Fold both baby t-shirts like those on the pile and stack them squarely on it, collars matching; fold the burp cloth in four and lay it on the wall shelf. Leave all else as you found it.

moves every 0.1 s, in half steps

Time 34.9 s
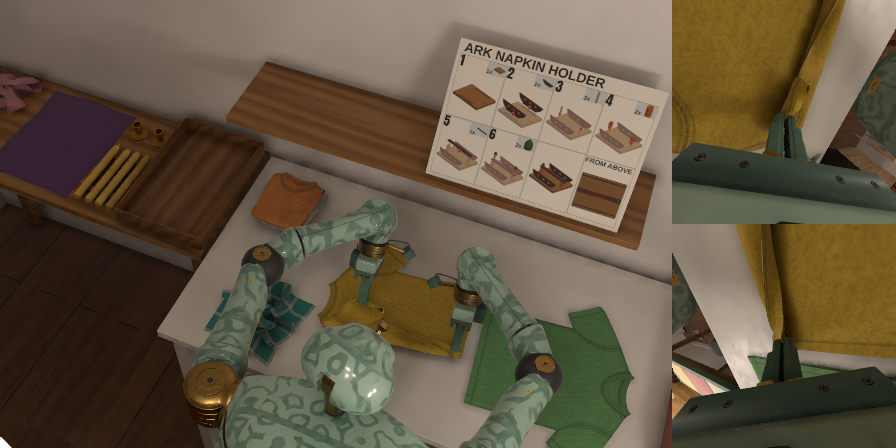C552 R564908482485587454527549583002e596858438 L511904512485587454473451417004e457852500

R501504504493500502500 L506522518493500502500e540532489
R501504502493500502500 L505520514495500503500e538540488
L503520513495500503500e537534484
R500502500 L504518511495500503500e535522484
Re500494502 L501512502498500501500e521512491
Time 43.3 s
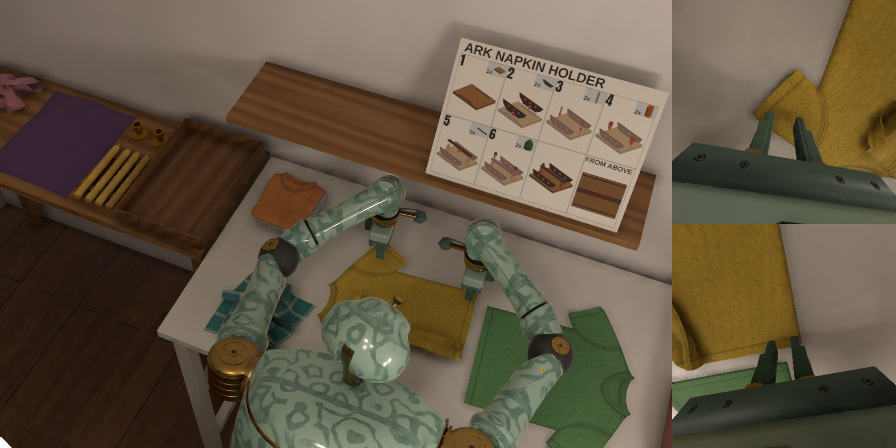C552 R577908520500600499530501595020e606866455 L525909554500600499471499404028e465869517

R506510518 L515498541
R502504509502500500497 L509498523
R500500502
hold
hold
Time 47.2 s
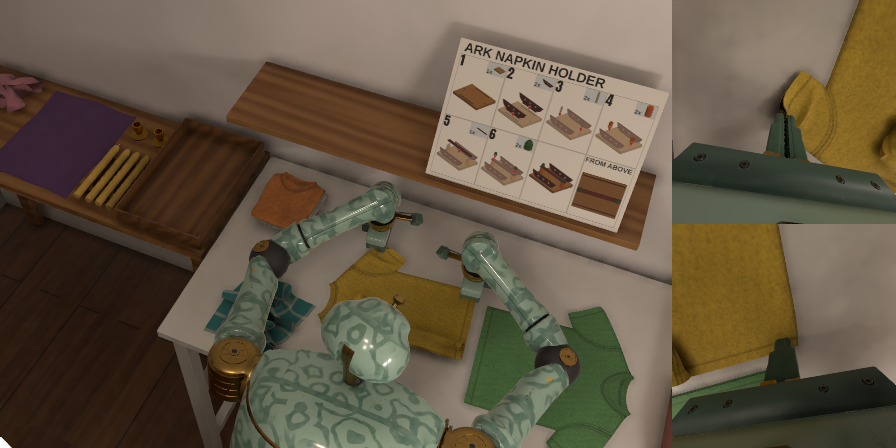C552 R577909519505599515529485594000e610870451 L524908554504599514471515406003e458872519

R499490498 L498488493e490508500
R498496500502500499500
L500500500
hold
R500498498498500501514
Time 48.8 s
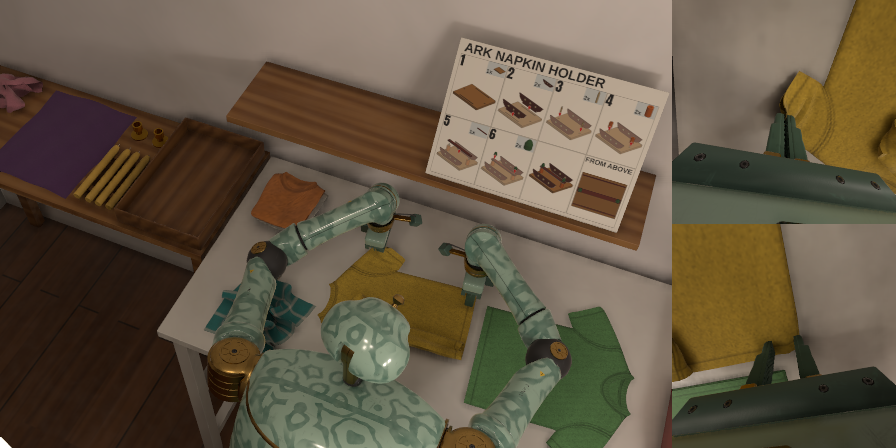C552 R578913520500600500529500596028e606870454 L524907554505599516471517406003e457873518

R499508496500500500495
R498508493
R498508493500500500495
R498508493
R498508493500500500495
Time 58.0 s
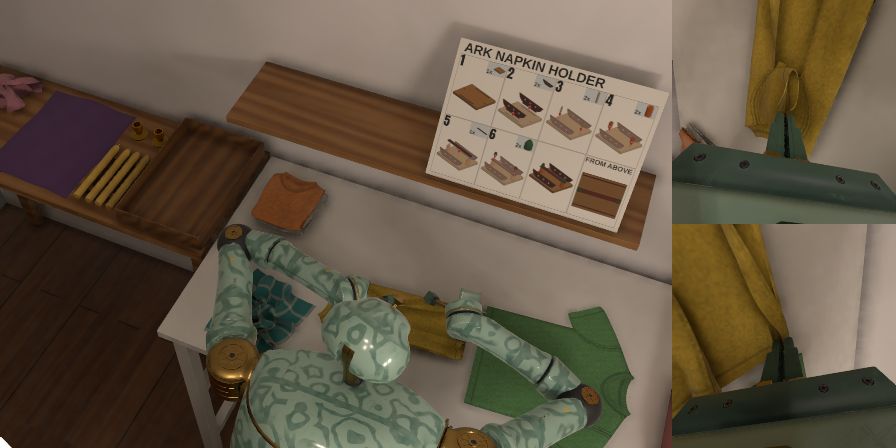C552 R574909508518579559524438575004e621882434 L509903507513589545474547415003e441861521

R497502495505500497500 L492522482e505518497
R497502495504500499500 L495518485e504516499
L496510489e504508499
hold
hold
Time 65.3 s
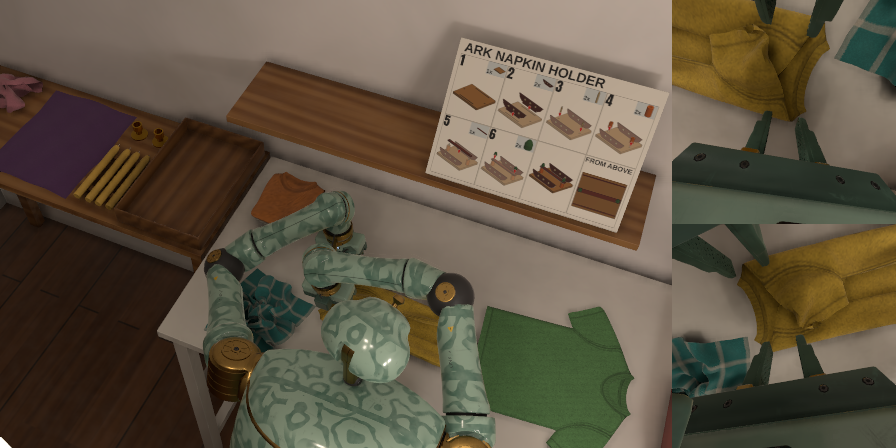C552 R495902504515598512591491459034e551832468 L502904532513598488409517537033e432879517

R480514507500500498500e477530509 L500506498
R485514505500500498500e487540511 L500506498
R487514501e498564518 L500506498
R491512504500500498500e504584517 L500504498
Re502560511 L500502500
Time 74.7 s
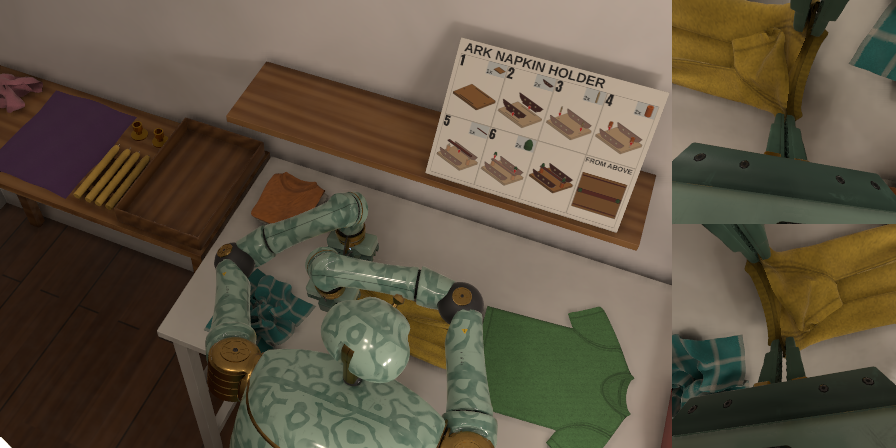C552 R498901502513598513591493460007e559846472 L509901529511599490409515538002e438875519

R505488495502498500500 L507488496501500502500e505480503
R512476493 L514476493503500503500e509462506
R516470492501500502500 L517470490503500503500e515460508
R517470490501500502500 L519470490503500503500
R523468489503500503500 L523468489505500503500
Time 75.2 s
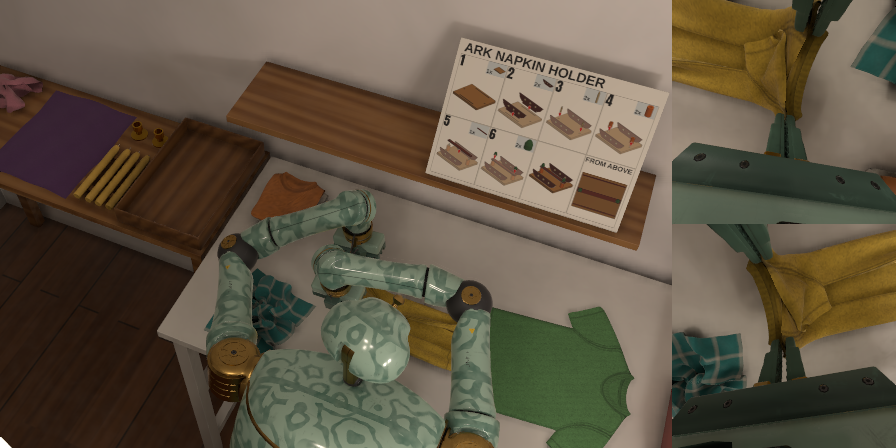C552 R501895501512598515592495460007e564842470 L512895528509599492408511538002e441867520

R526466486503498503500 L526466486505502503500
R531464483503498503500 L531466483505500505500
R537466482503500505500 L537468482507500506500
R546470480506498508500 L546470478509500506500
R551474475508498508500e569498479 L554474474509500506500
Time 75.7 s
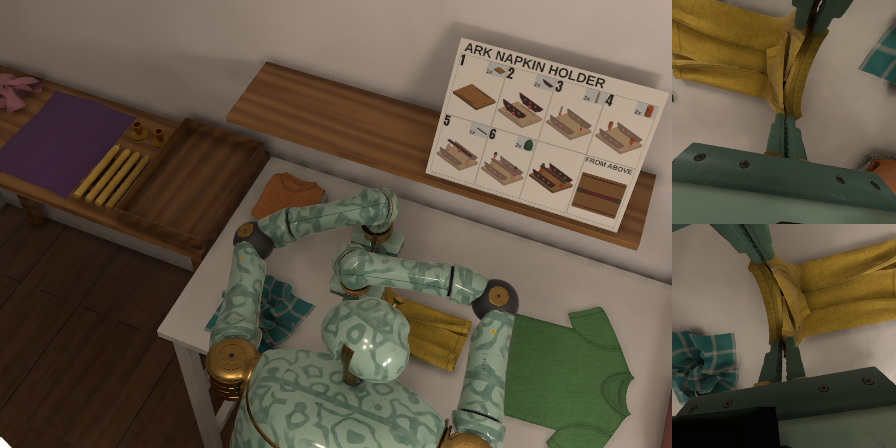C552 R511886496507598520592502462007e577836466 L522886523504600498408505539002e452857520

R560478471508498508500 L561478469511500507500
R567482469510496511500 L568482467511500507500
R572488466509496513500 L572488466510500509500
R574496466509496513500e596534451 L572496464510500509500
R572508466507496514500e593550446 L572506466511500507500
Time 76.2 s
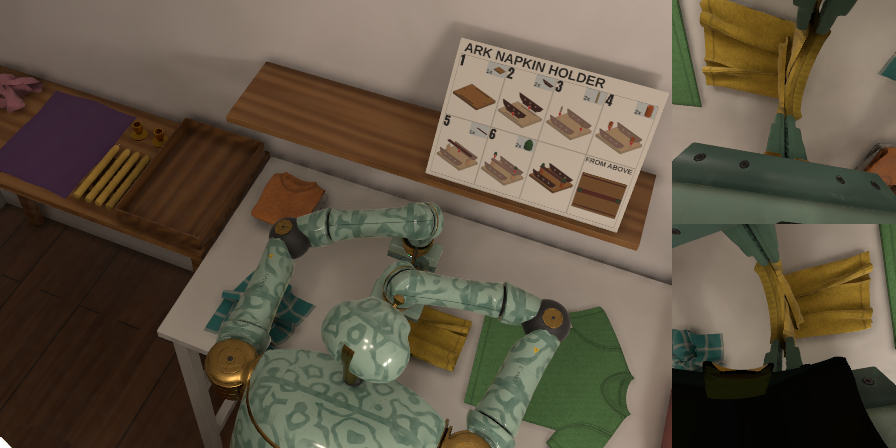C552 R529882488495595530593515466007e602840456 L540883515496600507408493539002e473847514

R569518467505496514500e586558440 L569514467511500507500
R565522470505496514500e577560436 L563520468511498507500
R556524472504496511500e564558437 L556524470511498507500
R546528478504498509500 L547528476509500506500
R540530481502498509500 L540530481507500504500
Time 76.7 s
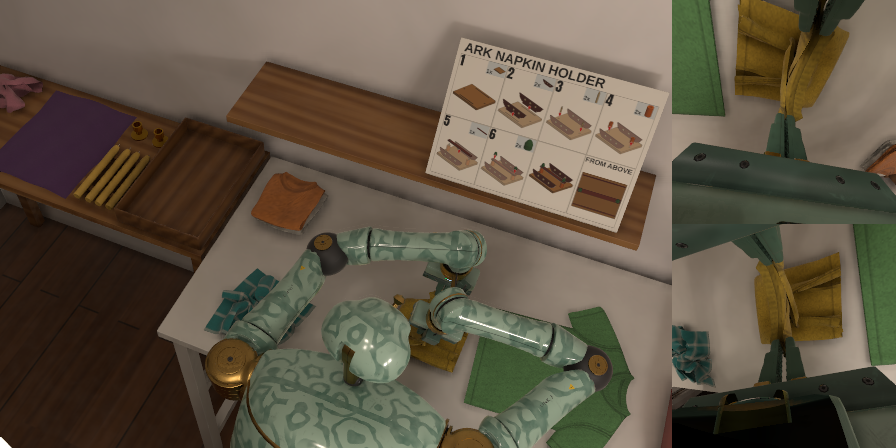C552 R546888481483592535591528470007e621856439 L557888507488598516409483537002e493848504

R533532483502498507500 L533532483505500503500
R528534488502498507500 L528532486503500503500
R523534489503498505500 L521532489504500501500
R519530490501498504500 L517530490504500501500e520528484
R514528491501498504500 L514528491503500503500
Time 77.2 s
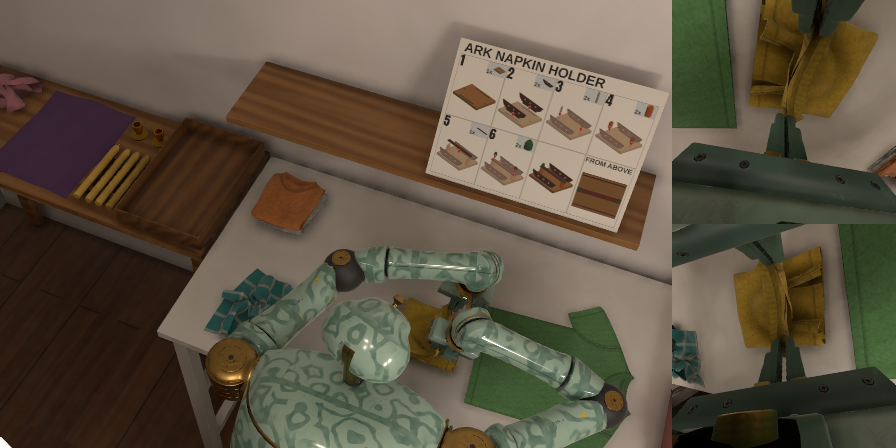C552 R553897477477590536590534472007e628867426 L564897504486597520409479536002e501854498

R512524493 L514526493
R507514496501500502500 L507514496502500500500
hold
hold
hold
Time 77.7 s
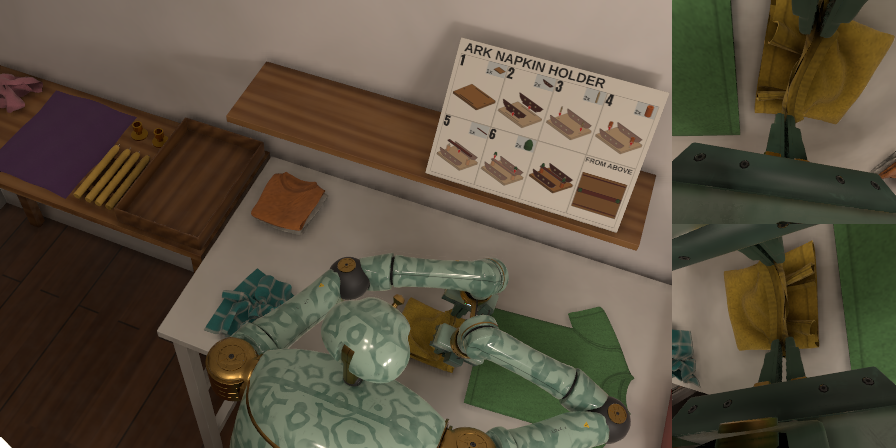C552 R555901476475589537589536473007e629871421 L566901503485597521409478536002e503857495

R505514495500500502500 L509516498
R513528491499500504500 L515528497502500499500
R514530491499500506500 L517528496503500497500
R510522492 L513520497
R507514496500498502500 L506514499
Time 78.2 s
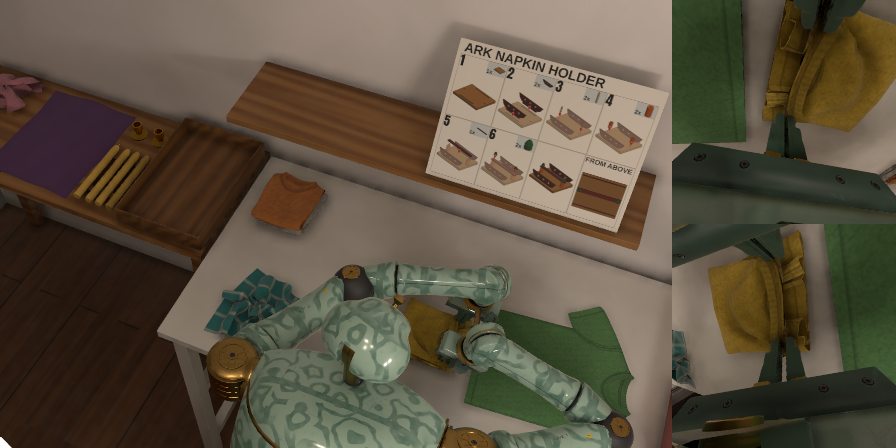C552 R558907475472589536588539473007e631875415 L569907502486596522409478535002e505861493

R505508497500498502509 L504508499500500498514
R505504495499502498500 L507504498499500496510
R508500494498502493507 L510500494498500493520
R512498495498502491500 L512498495498500491500
R514498493496502491500 L514498493498502491505
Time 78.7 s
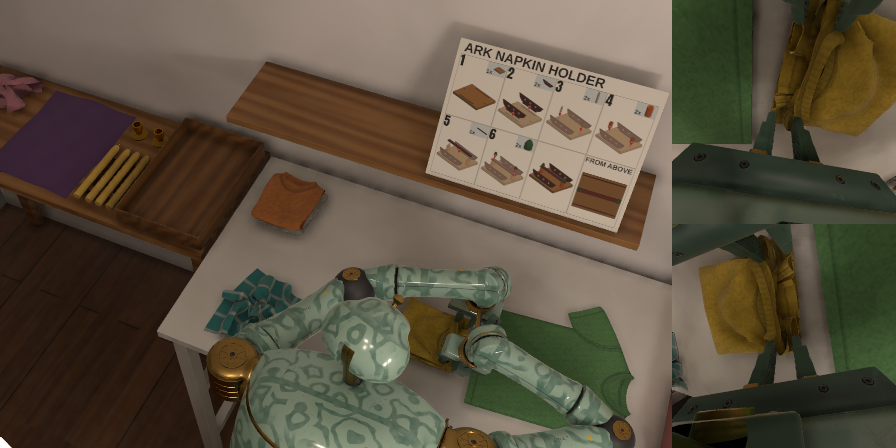C552 R560908474474590535589536472024e631875414 L571908502489597521408482535022e505863493

R518496492494502490500 L518496492496502489500
R521494491495504488500 L523494489493502486500
R523490489495504486500 L521490489493502486500
R521486491495502486506 L519484490495502486506
R514476493496502489500 L514474493498502491500
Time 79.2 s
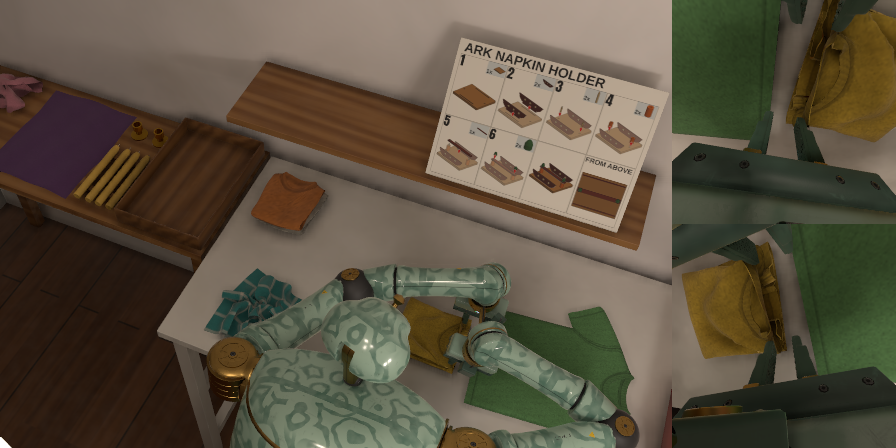C552 R566906472486594531592524468024e632870414 L577906499502599516408495538030e505864493

R505466495496502491521 L507466496499502496515
R494462501497502495500 L494464501501500502500
R484466506 L484466506504498507500
R488480505 L488478505502498507500
R496492501 L496492501
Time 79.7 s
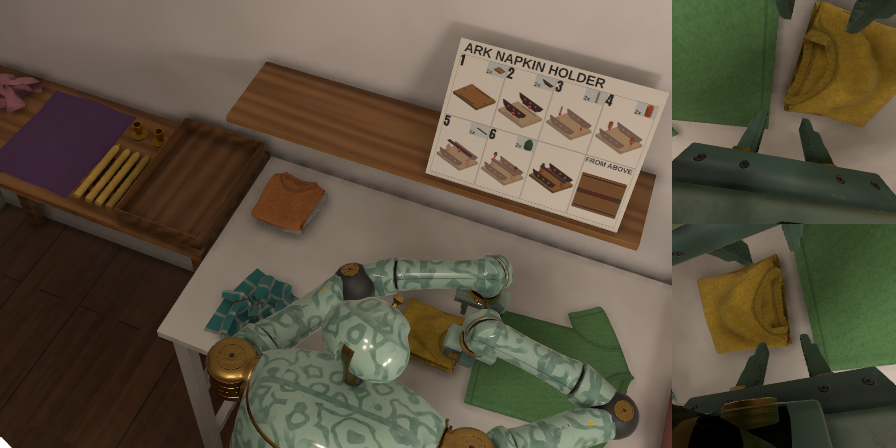C552 R565898472490595530592520466045e631862420 L576898500500598517408494538045e506858492

hold
hold
R489512502500500502503e496518509 L488512505502500507505
R480526506497498505506 L477524511505498512500
R478530507496498507500 L474530514507498514500
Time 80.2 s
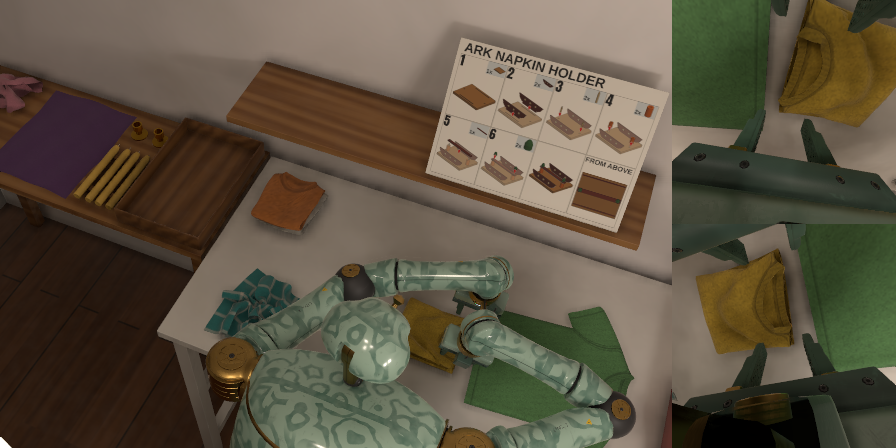C552 R563900472489595529592521466051e630866422 L575900500496598518408489537050e506859493

R480530506497500505500 L476530515507498514500
R487534503497500503500 L484532506504498509500
R494536501 L493536502
R498532500498500501500 L498532500
R498526500 L499526498
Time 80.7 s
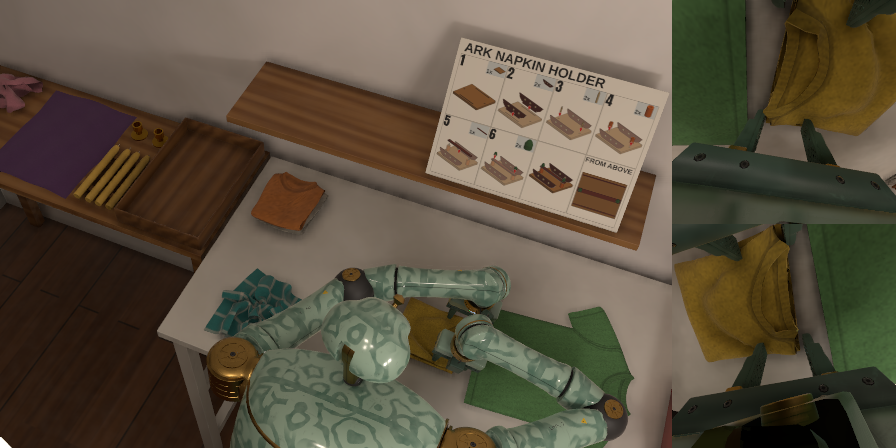C552 R560910474485595525591524466051e629872423 L571910503488597522408481535050e505864493

R498516500 L499516498
R498514500 L500510502
L500506502500500502500
R496512501499500504494 L497506503500500502493
R494512501 L495506503
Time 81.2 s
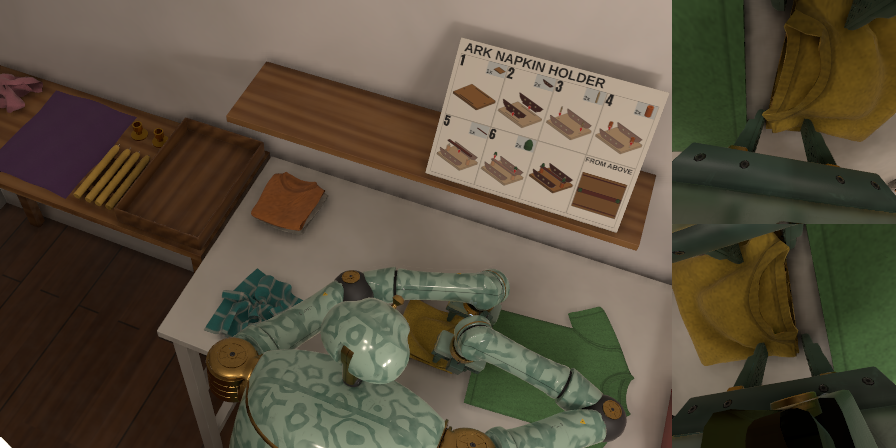C552 R560911474486596525591522466045e628873423 L570912503488597522409481536043e505865493

R489510504499500504492 L493504504502500500494
R487510503 L493504504
R488508505501500504490 L493502504500500502492
R486508505503498505490 L493502504
R490506506503500503494 L493500504500500502494
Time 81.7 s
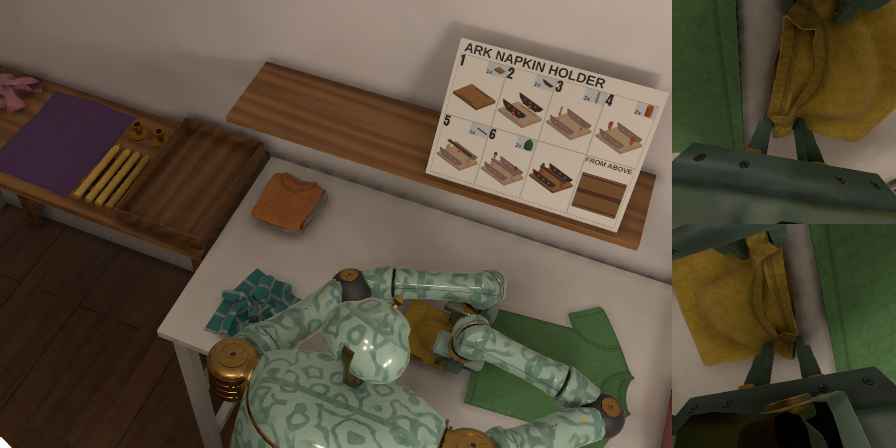C552 R559911474486596524591522466031e628873425 L569912503488597522409480535030e504865494

R488506505
R490504506501500502493 L495500503500500500493
R493504504 L495500503
R495502503501500502492 L495500503500500500492
R493502502 L495500503
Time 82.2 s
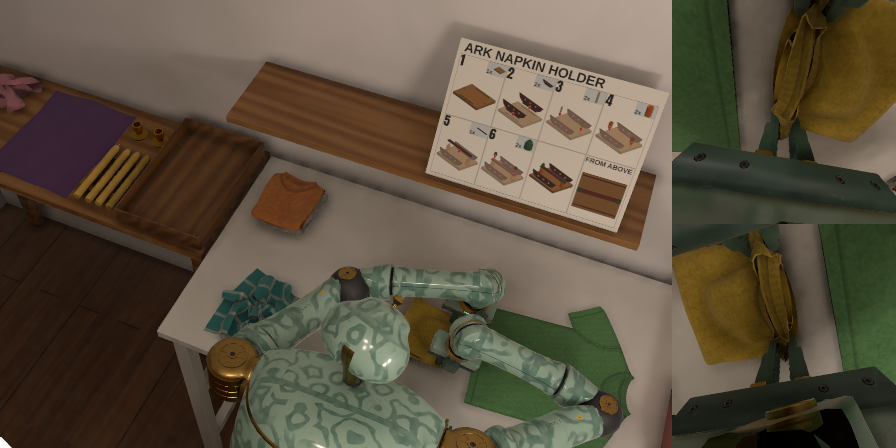C552 R557912475485596525591523466013e627873426 L568912504487597522409480536014e503865495

R495502503500500500495 L495502503500500500493
R496502501 L495502503
R496502501 L497502503
R496502501 L497502503
hold
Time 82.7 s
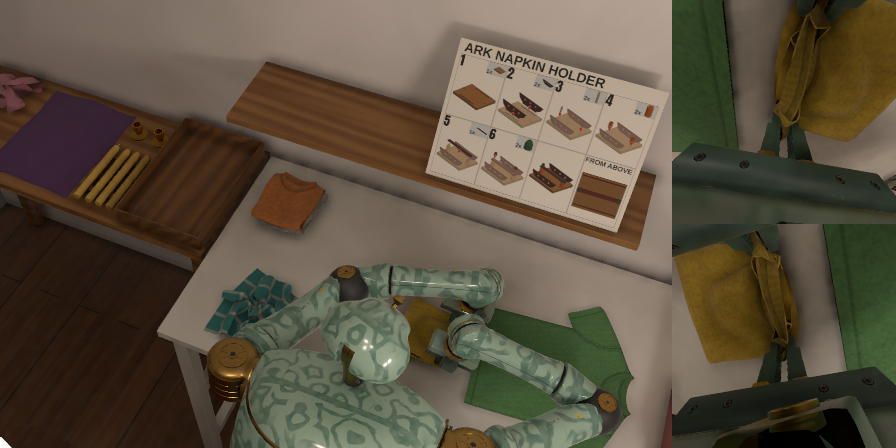C552 R556912475485595526591524466009e627873427 L567912504487597522409480536010e502865496

L500502502500500498505
R500502500500500502495 L500502502500500498490
R500502500500500502495
hold
L500502500
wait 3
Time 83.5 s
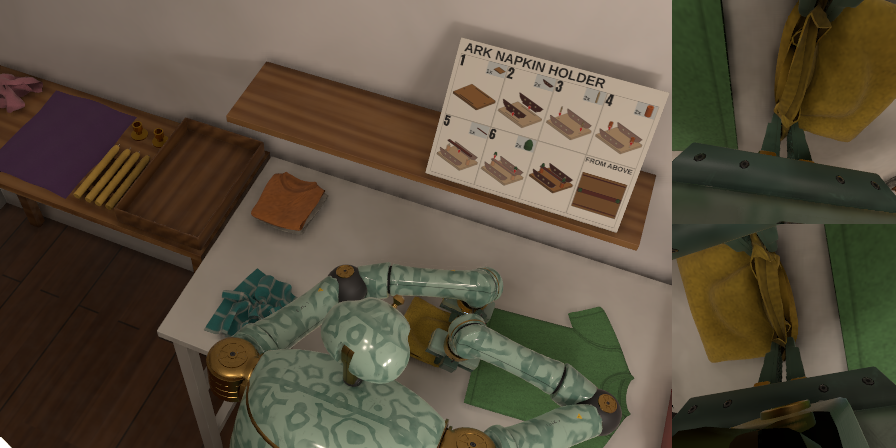C552 R556911475484595526591525466007e627874427 L567912504488597522409480536010e502865496

hold
R496490501499500498500 L497488503498500500500
R493476502497500495500 L493472502496500499500
R491468502497500495500 L491466504497500497500
R491464502499500496500 L491464502497500497500
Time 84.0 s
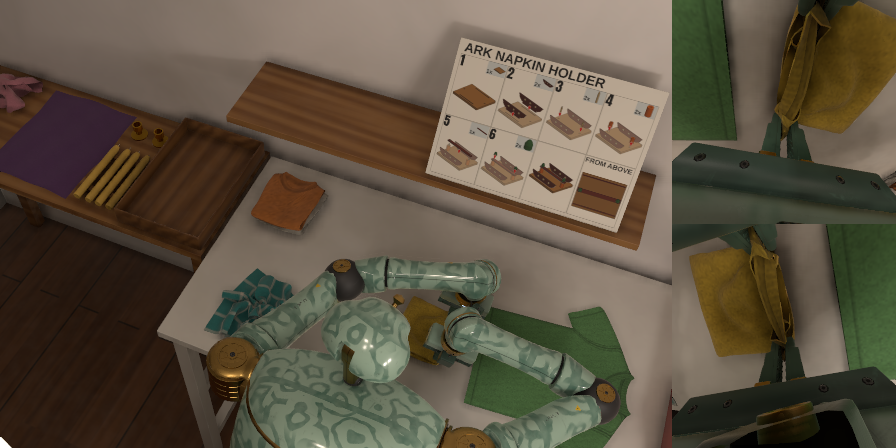C552 R555906476486596524591522466006e626869430 L566906505489597520409482536009e500862498

R491464502499500496500 L491464502494500499500
R491464502497502495500 L491466502494500499500
R491464502497502495500 L491466502494500499500
R491468502e490474518 L494466501496500499500
R496480501499500498500e493488511 L496478501
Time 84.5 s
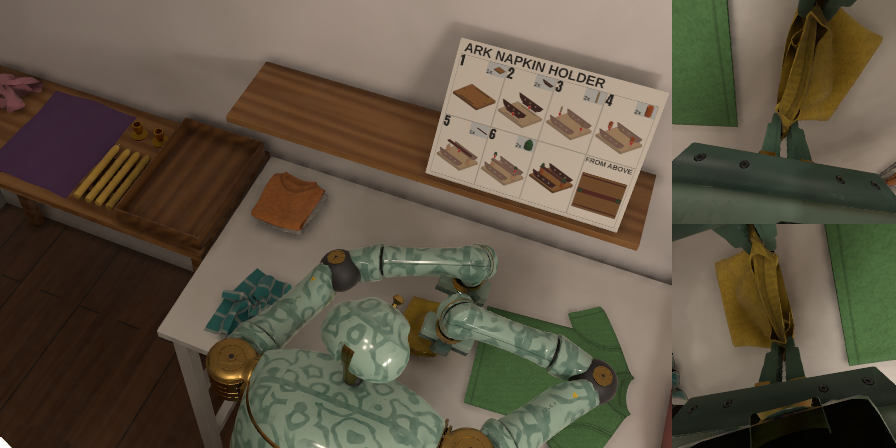C552 R553898477490597523592518465006e623860436 L564898506491598516408485537009e498856500

L498494501498500500500
hold
hold
hold
hold
R487486501500500498500 L492486500
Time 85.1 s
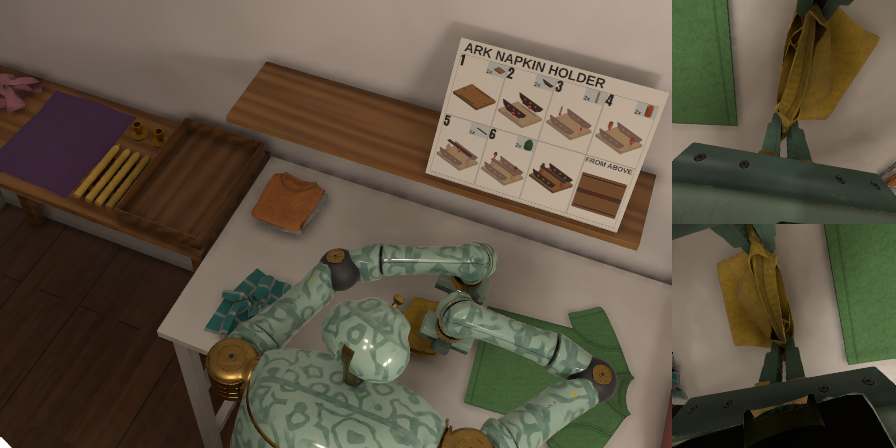C552 R553897477491597522592517464006e623859437 L564897506491598515408486538009e498856500

R474470506498500493500 L481470502498498500500
R460452511496500491500 L463452510492496498500
R454438512496496489500 L451440515487494495500
R456432512496492489500 L447434516485492492500
R462434512496490489500e445432532 L447432516483488492500
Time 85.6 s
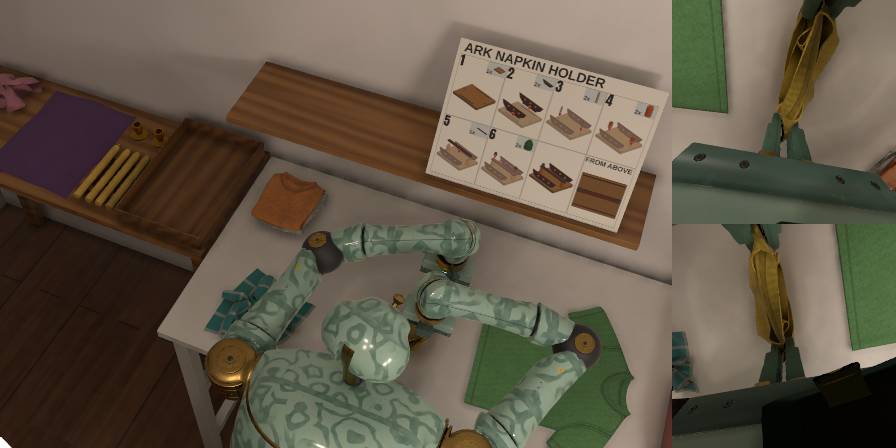C552 R543884480499598519594508467006e612842447 L554884509495600507406492534009e487847507

R473440510495484486500e451442523 L451438515484480490500
R484446508495478486500e461456515 L457446516484474490500
R492456506497474487500 L462454514486472490500
R501466504498472489500 L467462509488470491500
R505470503500470490500 L471470508490468491500
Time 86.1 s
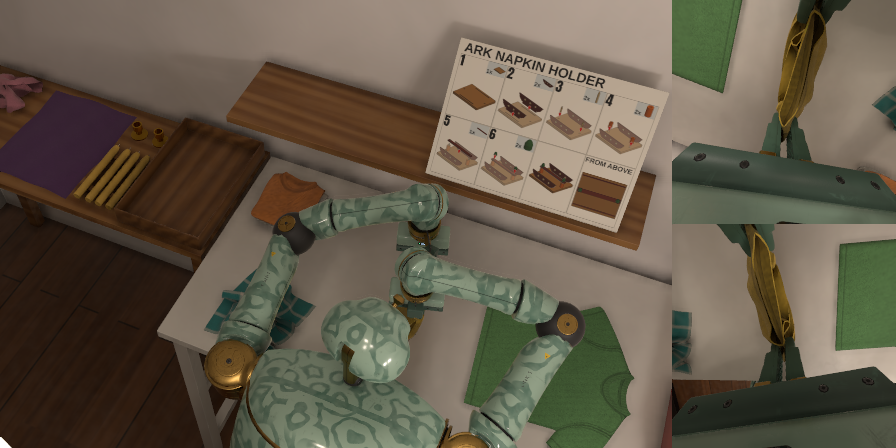C552 R539872482506598517599496484006e603831451 L544872513504600495401504515009e472840513

R507474504500470490500 L474474506492466492500
R507478506500470490500 L474476504492468492500
R509480506500470490500 L474478504494468490500
R511480507502470490500 L475482502496466491500
R511482507502470490500e501494496 L477484501496466491500
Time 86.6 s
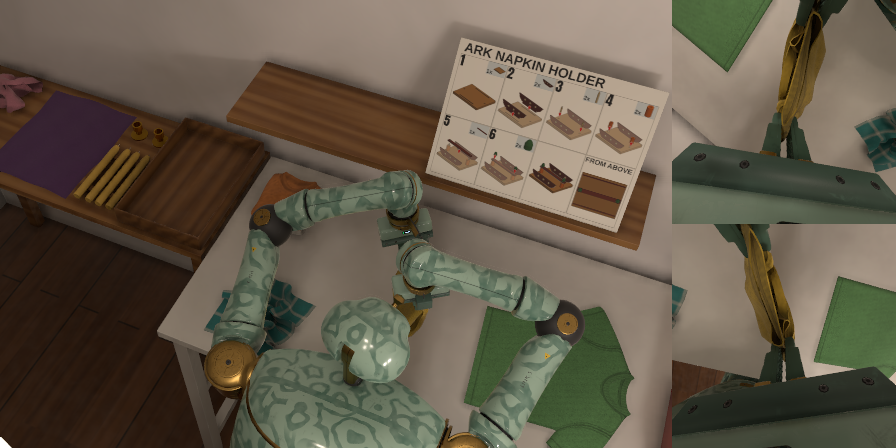C552 R541865484510598519598487513006e602829450 L537865514515598491402513483009e460837516

R511486507502470490500e503494495 L480486499498468489500
R512488509502470490500e504494493 L480486499500468490500
R514490511504470491500e504492491 L480488499500468490500
R513490513504472491500e507492489 L480488499500468490500
R513488515504470491500e508500494 L482490498502466490500
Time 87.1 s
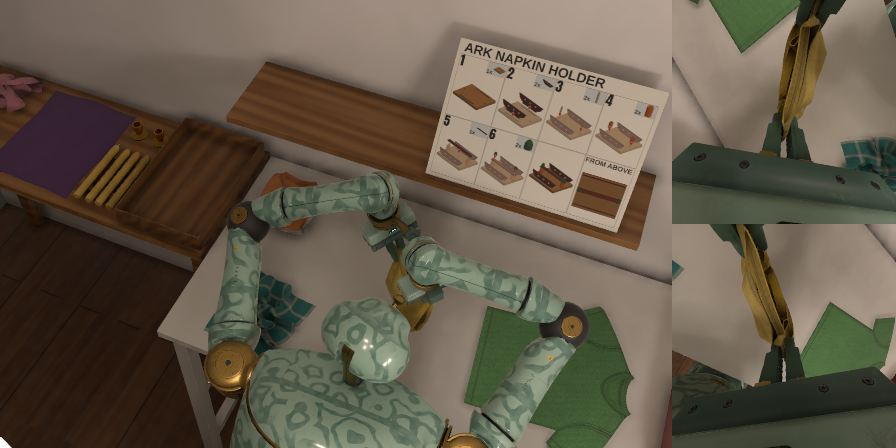C552 R545862487512596525589478539006e604827448 L531862514527596497414523454008e448836517

R512488517506470491500 L484490498504466493500
R514492518506470491500 L486492499504468493500
R514492520506470491500e511514498 L486492499504468493500
R514492520506472493500e511514496 L486492499504466493500e480494497
R514492520508472494500e512522501 L488492497506466493500e483490494
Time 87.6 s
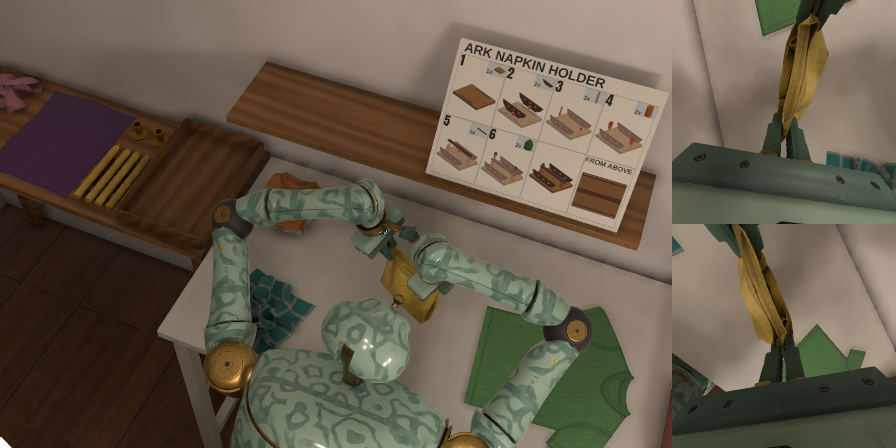C552 R549859492511593534571469563006e606831448 L527859514534593512437532429008e441833516

R513494524508470494500 L490496498506468493500
R513496524508470494500 L493494496506468493500
R513496524508470494500 L493494496507466496500
R513496524508470494500 L493496496507466496500
R509498521507476496500 L495498495505474497500
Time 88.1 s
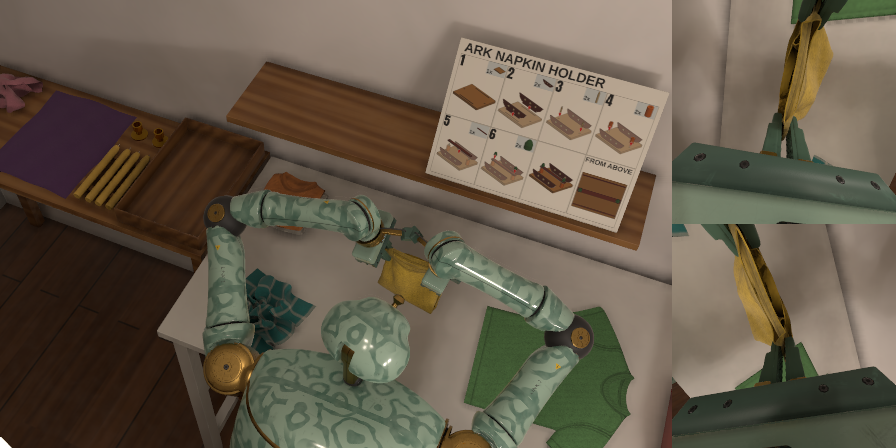C552 R552858499505590542551461577006e609841450 L525858514533590527461539417008e438827513

R505500514505484497500 L497498497504482499500
R502500507502492499500 L499500498502490499500
hold
hold
hold
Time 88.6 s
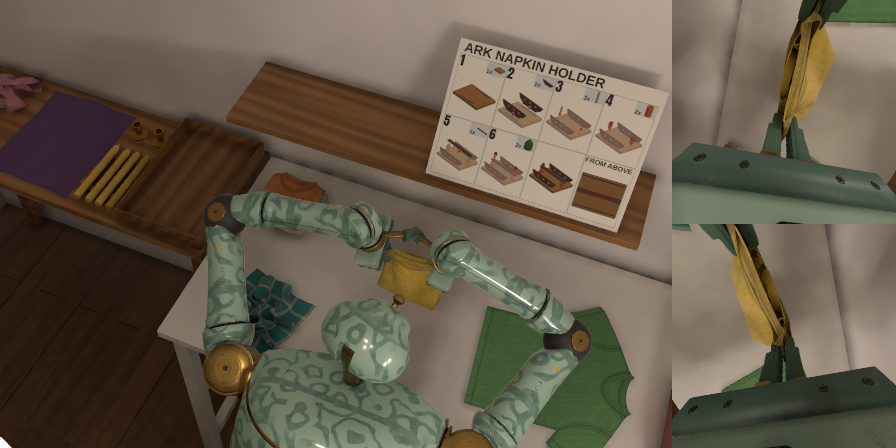C552 R553858502502589545542458580006e610844450 L524859513531589533472542414008e439825512

hold
hold
hold
hold
hold
B500501500
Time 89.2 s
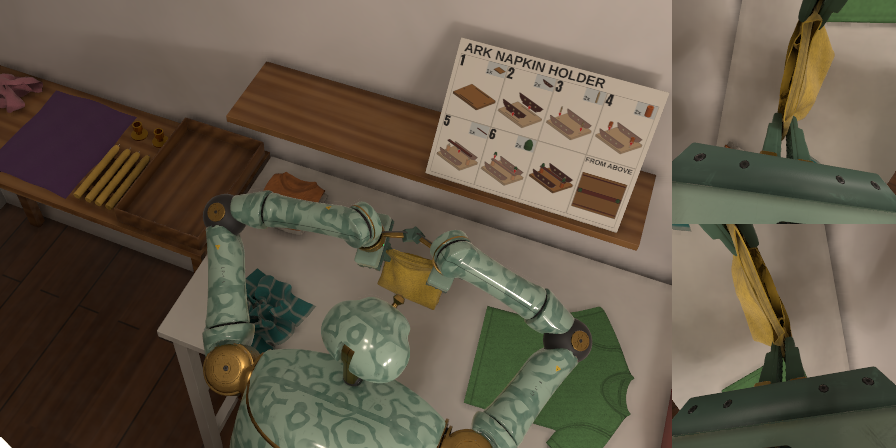C552 R553858501502589545542458580006e610844450 L524858513531589533472542414008e439825512

B500507500
B500516500
L496498501 B500524500
B500533500
B500541500
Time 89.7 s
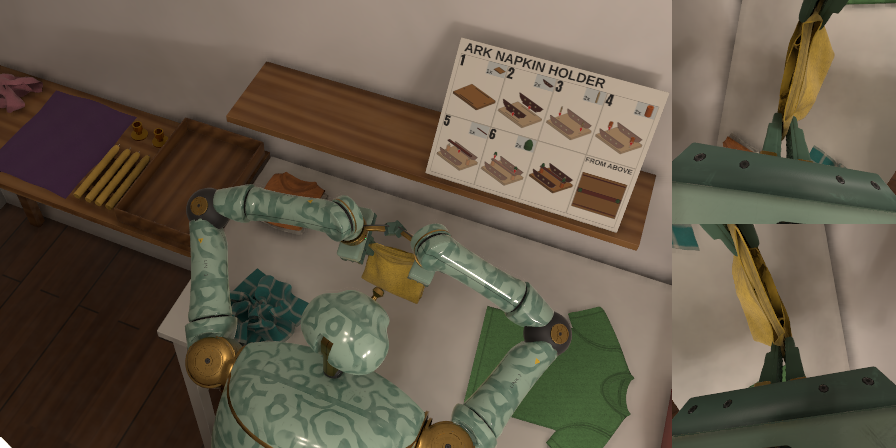C552 R542858506502589545542458580006e600844454 L513858518531589533472542414008e429825516

B500548500
B499554500
B499559499
B500563499
B500566500
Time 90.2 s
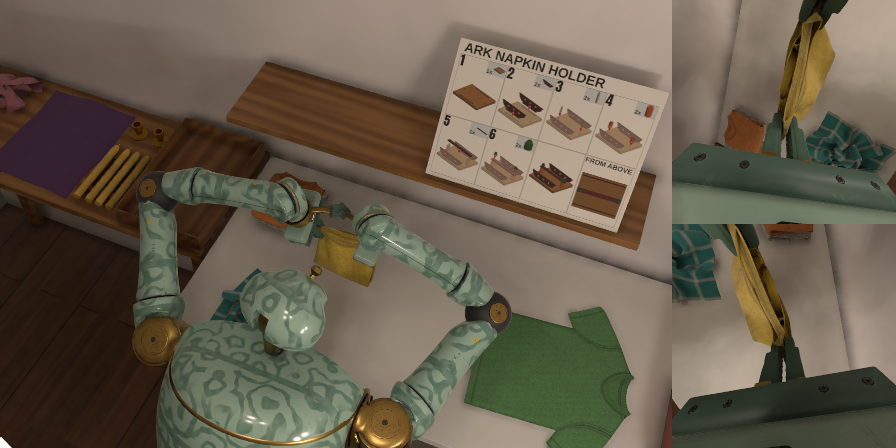C552 R516858517502589545543458580006e572844466 L487858529531589533472542414008e402825528

B499567500
B499567500
B500565500
B500562500
B499558500
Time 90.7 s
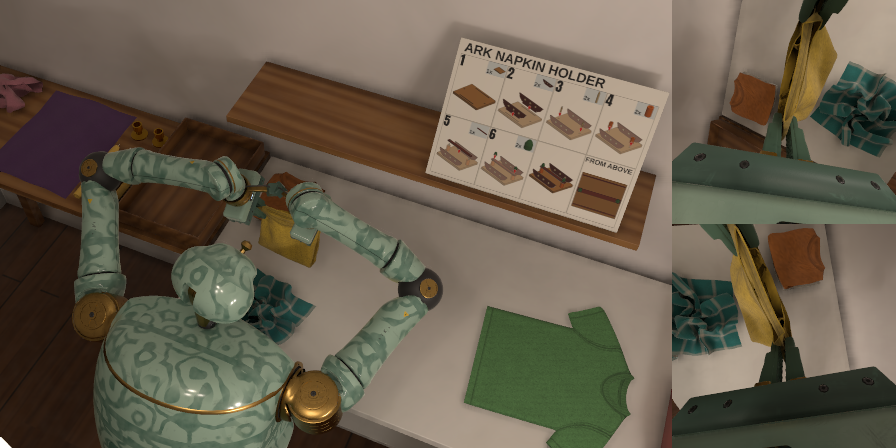C552 R483858531502589545542458580006e539844480 L454858543532589533472542414008e369825542

B499553500
B500547500
B500540500
B500531500
B500522500
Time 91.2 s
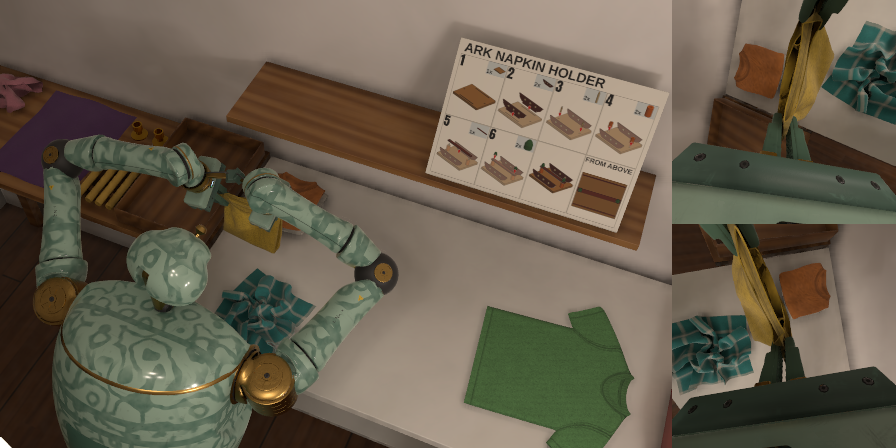C552 R460858541503589545542458580006e517844489 L431858553532589533472542414008e347825551

B500514500
hold
L500498498
hold
hold
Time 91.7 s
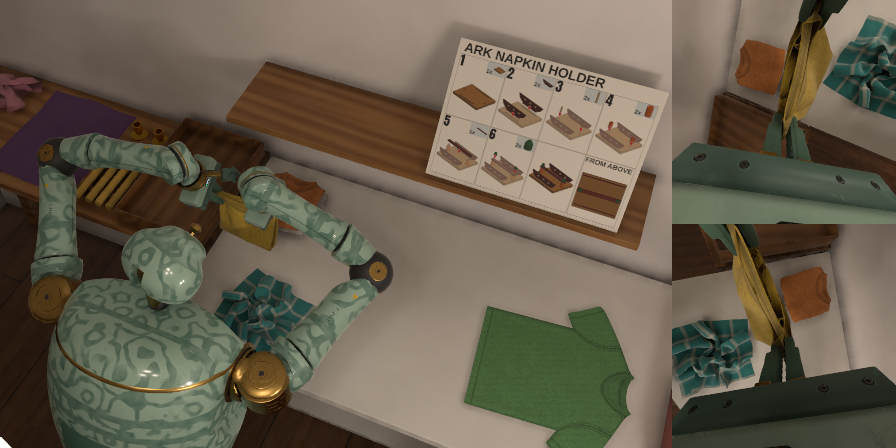C552 R458858542502589545543458580006e514844490 L429858554531589533472542414008e344825553

hold
hold
hold
hold
hold
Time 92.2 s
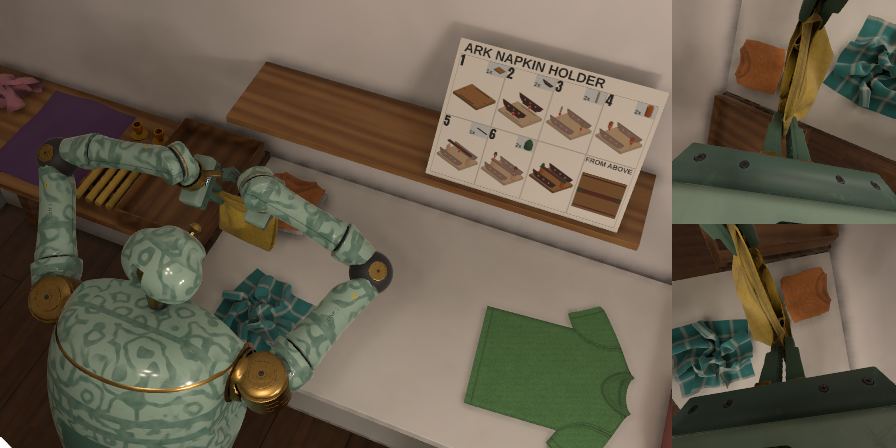C552 R458858542502589545543458580006e514844490 L429858554532589533472542414008e344825553

hold
hold
hold
hold
R500500500 L500500500
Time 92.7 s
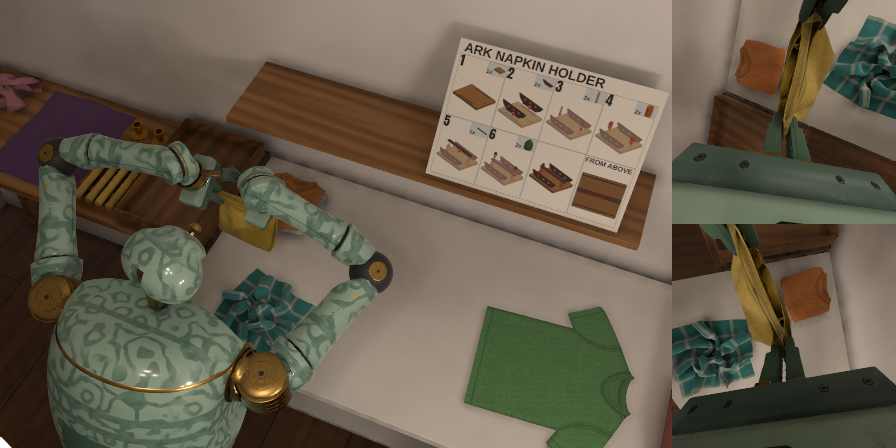C552 R458858542502589545543458580006e514844490 L429858554532589533472542414008e344825553

R504504507502500499500 L504502507502498500500
R511508515504498499500 L510506517502498499500
R516512527505498497500 L516512527505498497500
R520516536507500496500 L518516535507498496500
R519516540509502496500 L519516540509498496500
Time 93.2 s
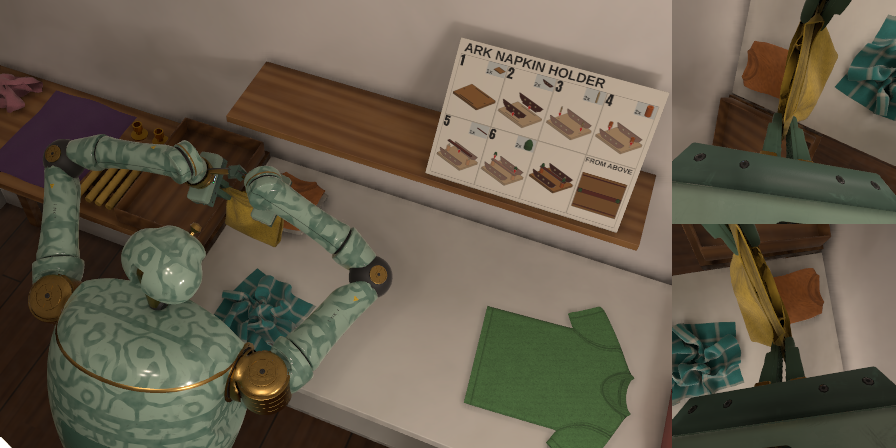C552 R461861548504587548541454579006e514850492 L433861560532587536473545415008e346828554

R519516540509502496500 L521516540509498496500
R519518540509502496500e489548514 L521516540509498496500
R519518540509502496500 L519518540509498496500
R519520540509502496500 L517520539509498496500
R518522537509502496500 L518520537509498496500
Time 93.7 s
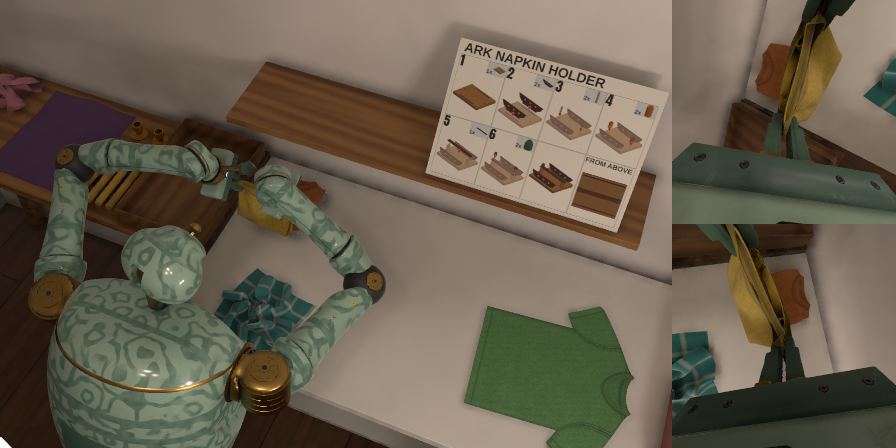C552 R467867560507583556541447574006e512862495 L438867572534583544476553419008e349835557

R516524537507500496500 L518520537507498496500
R516524537507500496500e479552509 L516522537507498496500
R514524536509502496500 L516524537507500496500
R514526536509502498500 L516524537507500496500
R516524537507500498500 L516524537507498496500
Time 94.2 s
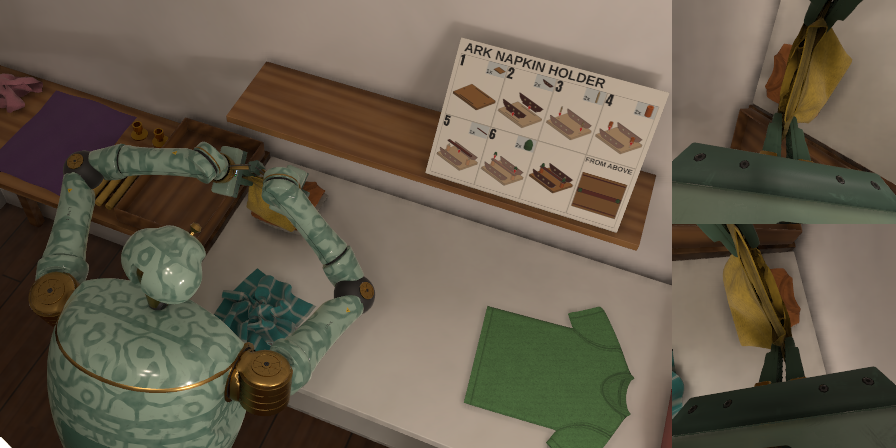C552 R471873569510579560541442570006e506875497 L443873582536580549478558422008e352842559

R516522537505500497500 L516522537507498498500
R516520537505502497500 L516522537505500497500
R514520536507502498500 L514520536505500497500
R511516529 L511516529
R509510521 L509510521
